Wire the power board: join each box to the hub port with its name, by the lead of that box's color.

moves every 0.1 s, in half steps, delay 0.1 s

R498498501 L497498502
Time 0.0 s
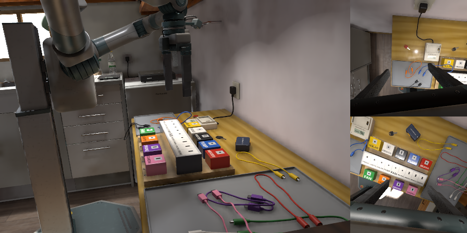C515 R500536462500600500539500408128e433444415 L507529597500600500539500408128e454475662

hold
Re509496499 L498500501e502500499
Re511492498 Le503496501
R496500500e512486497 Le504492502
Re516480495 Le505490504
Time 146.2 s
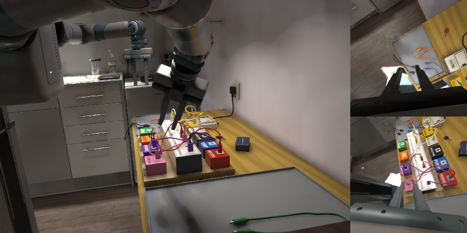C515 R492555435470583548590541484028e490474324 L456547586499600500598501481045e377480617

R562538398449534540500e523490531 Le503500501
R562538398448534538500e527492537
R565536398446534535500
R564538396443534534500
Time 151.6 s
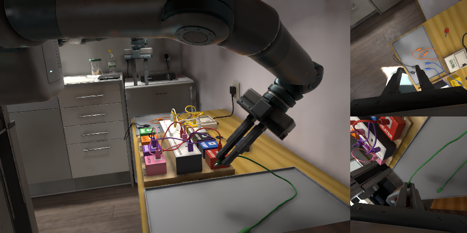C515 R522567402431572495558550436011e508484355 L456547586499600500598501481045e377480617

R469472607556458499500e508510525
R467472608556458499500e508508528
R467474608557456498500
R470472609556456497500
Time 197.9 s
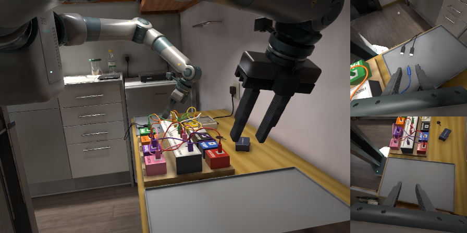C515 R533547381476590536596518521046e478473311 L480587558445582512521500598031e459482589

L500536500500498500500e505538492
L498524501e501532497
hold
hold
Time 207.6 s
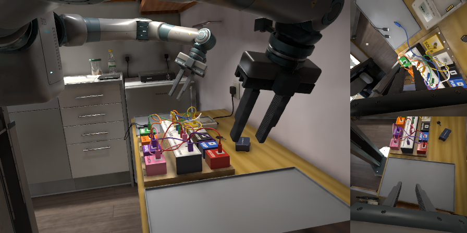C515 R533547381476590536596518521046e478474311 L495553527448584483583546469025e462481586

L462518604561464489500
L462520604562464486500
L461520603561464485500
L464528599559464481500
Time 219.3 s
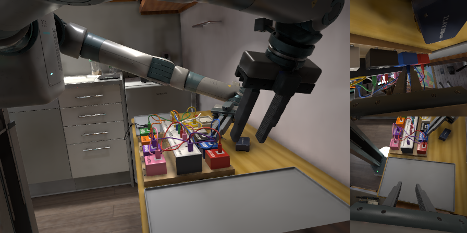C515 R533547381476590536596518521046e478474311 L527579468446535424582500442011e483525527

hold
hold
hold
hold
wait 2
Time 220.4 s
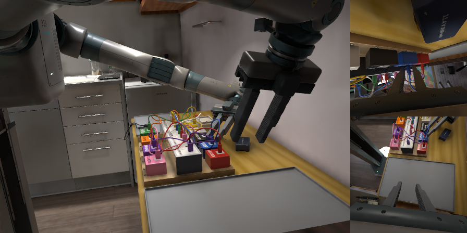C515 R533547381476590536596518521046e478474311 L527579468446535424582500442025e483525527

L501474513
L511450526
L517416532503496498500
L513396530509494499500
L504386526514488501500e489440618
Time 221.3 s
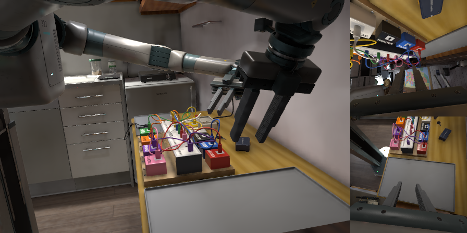C515 R533547381476590536596518521046e478474311 L529555475451544424586506449025e481511551

L422480584533466501500
L414500598533462501500
L407512605531458500500
L404518609529456499500e369458636
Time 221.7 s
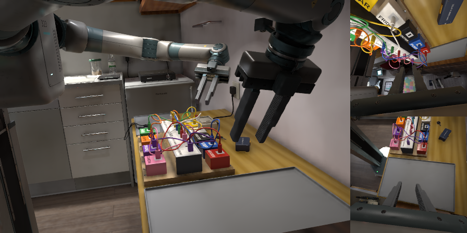C515 R533547381476590536596518521046e478474311 L519550486465558426593514467025e467503577

L404518609527456498500e361454625
L404518609527456498500
L403520607522454498500
L405518606520452498500
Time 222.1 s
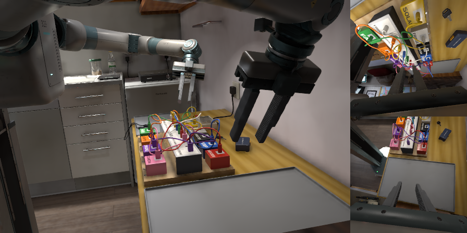C515 R533547381476590536596518521046e478474311 L504553503484570430599516493025e445496599

L405518606519452496500
L405516606516452495500
L405518606513450495500
L405518606510450494500
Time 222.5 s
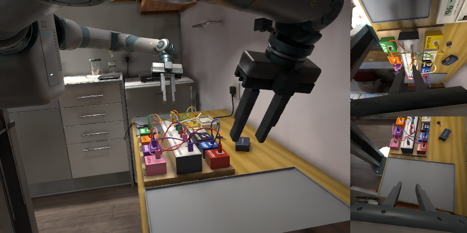C515 R533547381476590536596518521046e478474311 L489556520504577436597513522025e417491612

L405518606507450491500
L407518605506450490500
L407520605503450489500
L407526602500448488506
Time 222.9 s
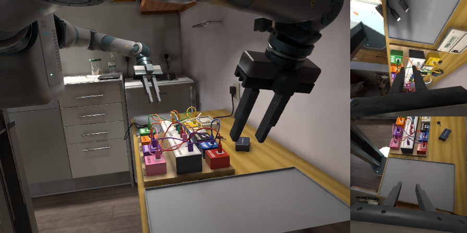C515 R533547381476590536596518521046e478474311 L474560538525579444587507549025e385487617

L411542597497448488500
L422564588494448485513e367466468
L441590568492452486500e419482478
L458608551492458486506e470502492
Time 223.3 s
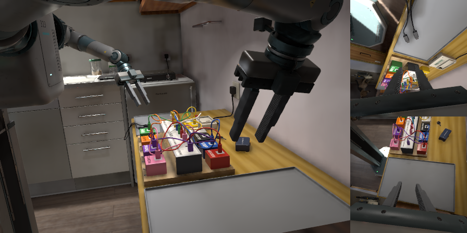C515 R533547381476590536596518521046e478474312 L460566553545576454570502572040e357480613

L474604527494470490500
L485588514495480491500
L492556502497488495500
hold
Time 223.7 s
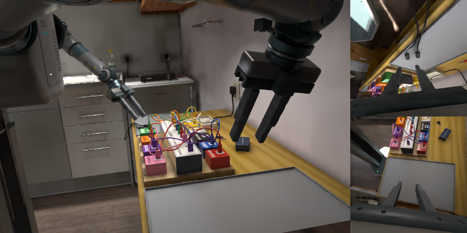C515 R533547381476590535596518521046e478474312 L455583560559571461554501584046e354481612

hold
hold
L500500500500500500500
L500498500
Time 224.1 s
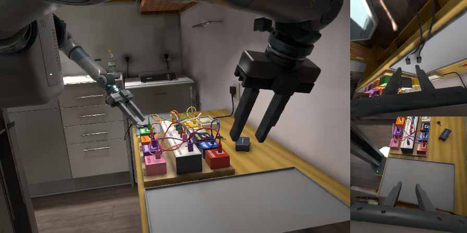C515 R533547381476590535596518521046e478474312 L454586560561570462552501585046e354484612

hold
hold
hold
hold
hold
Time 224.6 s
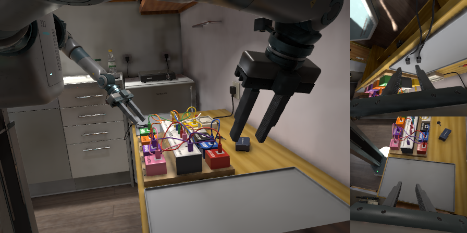C515 R533547381476590535596518521046e478474312 L454586560561570462552501585046e355484612

L501500497
L503500498
hold
hold
hold
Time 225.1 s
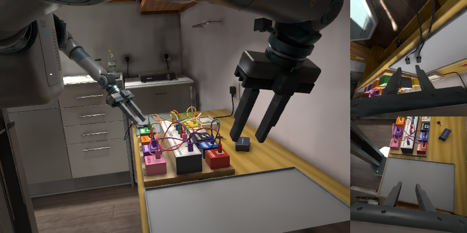C515 R533547381476590535596518521046e478474312 L455586560561570462552501585046e355484612

hold
L499512498500500500475
L500524500502500499500
L501530502
L502526503
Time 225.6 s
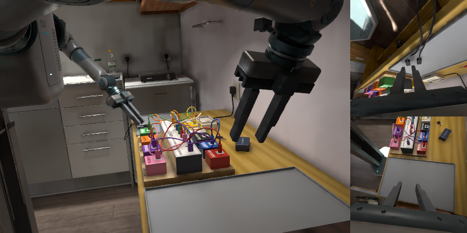C515 R533547381476590536596518521046e478474312 L455589560561570462552501585021e356485613

L502522503
L502520503
L499514503
L498508501
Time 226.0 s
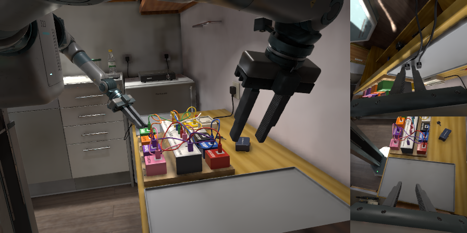C515 R533547381476590535596518521046e478474312 L456593560561570462552501585021e357488613

hold
hold
hold
L497498499500500500479
hold
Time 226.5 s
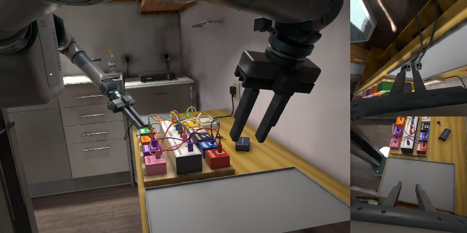C515 R533547381476590535596518521046e478474312 L456593561561570462552501585021e358489613

hold
hold
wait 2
L500480500498500501500
L500462500497498502500
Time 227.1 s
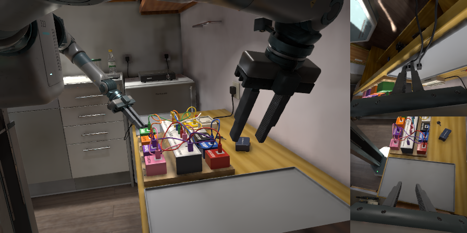C515 R533547381476590535596518521046e478474312 L456593561561570462552501585014e358489613

L499446498493496504500
L499428498491492508500
L500412500485486514500
L502394496480482517500
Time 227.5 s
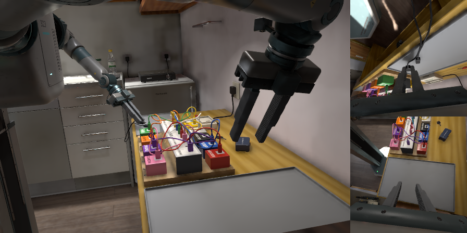C515 R533547381476590535596518521046e478474312 L456585561560570462549506587014e357483613

L510382485472476524500
L521382469465470530500
L540400450459464536500
L556424434458462539500
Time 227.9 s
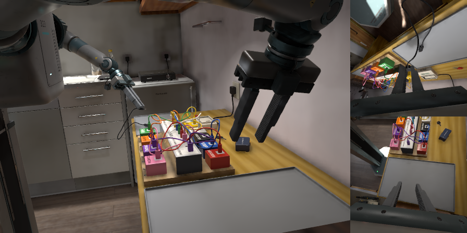C515 R533547381476590535596518521046e478474312 L458567558555572459534525590014e350477611

L571452420459460541500
L579468413460458542500
L581478410461458544500
L583480409462456546500
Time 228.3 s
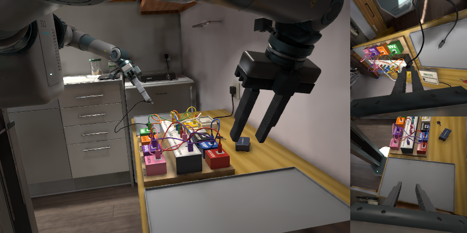C515 R533547381476590535596518521046e478474312 L469559546548574453506551586014e363481614

L583480409462456546500
L585480408464456545500
L585480408465456547500e658528492
L583480409466456548500e659520482
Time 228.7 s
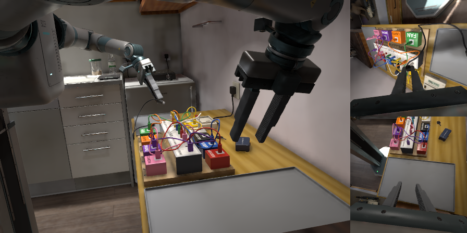C515 R533547381476590535596518521046e478474312 L483556531540575448472564571014e386488617

L583480409469456549500
L583480409470456551500
L582480407471456550500
L582480407471456550500
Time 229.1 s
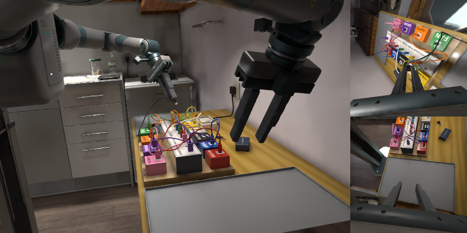C515 R533547381476590535596518521046e478474312 L497553517532576443439562549014e411491614

L582480407472456551500e636504447
L583480409474456553500
L582484411475458552500
L579494413476458554500
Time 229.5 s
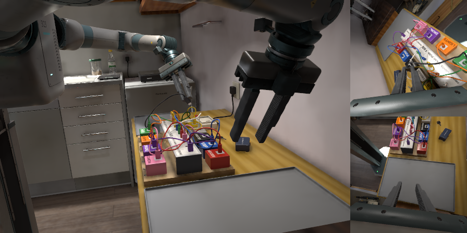C515 R533547381476590535596518521046e478474311 L511551502524575439414546522014e433492606

L567524425478458553500
L553556440480458552500
L533594462482462548500
L516616481485468541500
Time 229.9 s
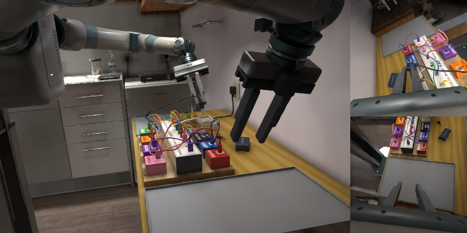C515 R533547381476590536596518521046e478474311 L521555490516574434402519497014e449495596

L503616493490478529500
L498596501494486517500
L498560501498492508500
L497530502
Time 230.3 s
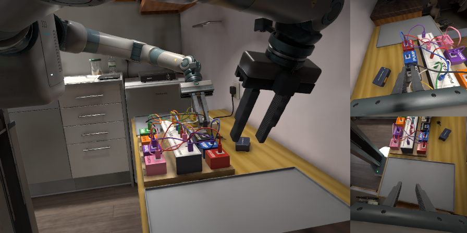C515 R533547381476590536596518521046e478474311 L523573489512572432401502484014e453505591

hold
hold
hold
hold
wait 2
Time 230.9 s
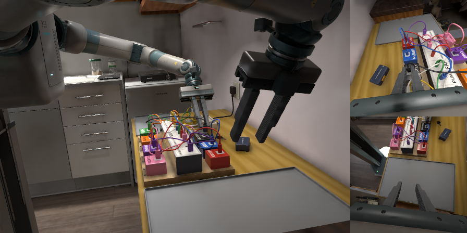C515 R533547381476590536596518521046e478474311 L523575489512572432401501483014e453507590

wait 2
L498504501501500502500
L498512501503500501500
L498516501
L498516501
L498514501
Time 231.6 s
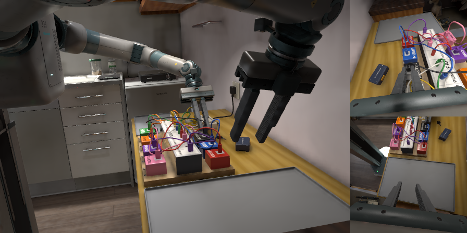C515 R533547381476590536596518521046e478474311 L523577489512573433401501483014e453508590

L497514502
L498514501
hold
hold
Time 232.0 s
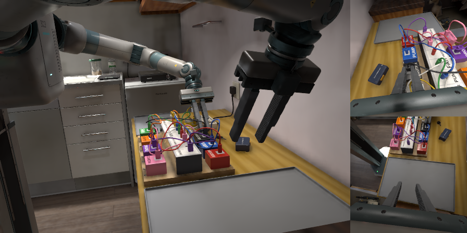C515 R533547381476590536596518521046e478474311 L523578489512572432401501483014e453509590

hold
L498512501
L498512501
L498514501
L498516501
L498518501
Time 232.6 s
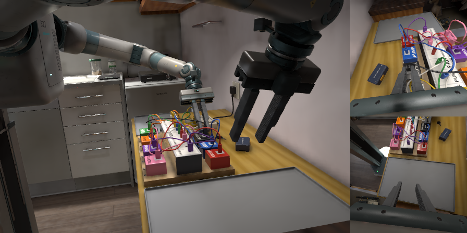C515 R533547381476590536596518521046e478474311 L523579489512572432401501483014e453509590

L498520501
L498520501
L498520501
hold
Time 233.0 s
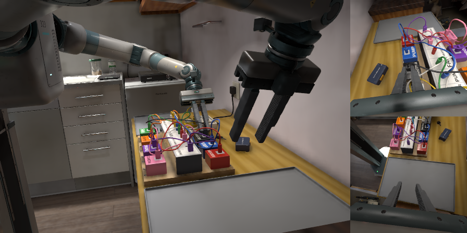C515 R533547381476590536596518521046e478474312 L523579489512572432401501483014e453510589

L498518501
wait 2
L498512501
L498506501
L498500501
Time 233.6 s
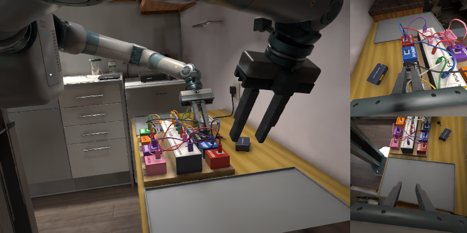C515 R533547381476590536596518521046e478474312 L523579489512572432401501483014e453510589

L498496501
hold
hold
hold
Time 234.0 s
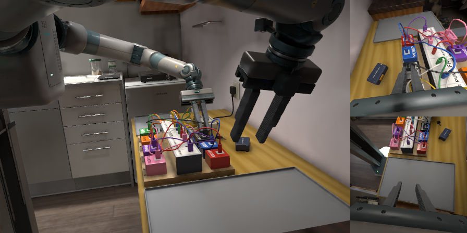C515 R533547381476590536596518521046e478474311 L523579489512573433401500483014e453509589

hold
L498494501500500500513
hold
hold
hold
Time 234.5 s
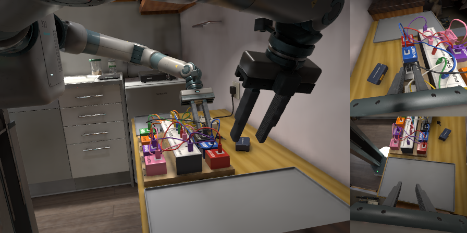C515 R533547381476590536596518521046e478474311 L523579489512573433401500483027e453509589

hold
L498500501
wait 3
L494476517
L491454536
L490428553501502497500
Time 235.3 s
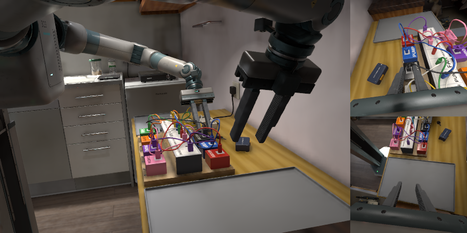C515 R533547381476590536596518521046e478474311 L523579489512573433401500483027e453509590

L486412558504506495500
L489396548511518484500e485436525
L490386534520530474500e499426514
L487392522527542467500e507424508
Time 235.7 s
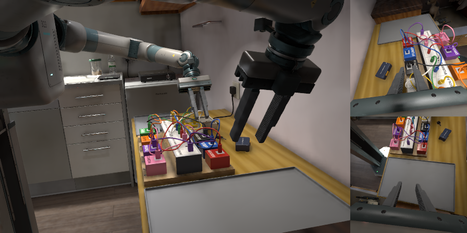C515 R533547381476590536596518521046e478474311 L521566497512574434401504486027e448501595

L484408519530550464500e512434500
L471436526532554464500
L462462534532556464500
L453484542532558467500
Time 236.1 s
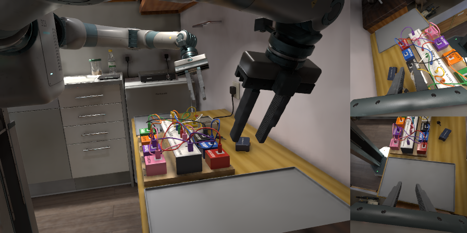C515 R533547381476590536596518521046e478474311 L519550501512581443403523513027e449490597

L449494547532560467500
L448500550531560470500
L448502550532560472500
L446504551532562476500
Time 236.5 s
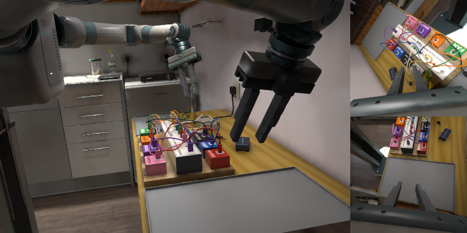C515 R533547381476590536596518521046e478474311 L512548508511589455419534547027e445486600

L446502551533562478500
L447502548532564479500
Re505502504 L447502548531564482500e481478511
L447502548530566484500
